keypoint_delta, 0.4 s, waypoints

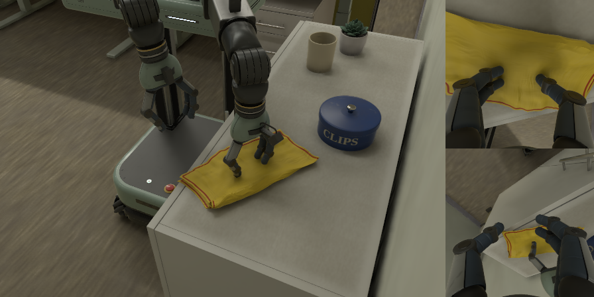R -122 542 693, 17 98 -8, 80 -9 59, 52, tips 0 -35 145, 12 34 147, -12 34 146. L 42 620 625, 1 100 0, -77 1 -63, 53, tips 0 36 146, 12 -34 147, -12 -34 146. Camera 1438, -2 68 74, 100 3 0

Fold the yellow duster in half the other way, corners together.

R507503509520498485500498519t500500500i500500500m500500500 L481500524520500489476500515t500500500i500500500m500500500
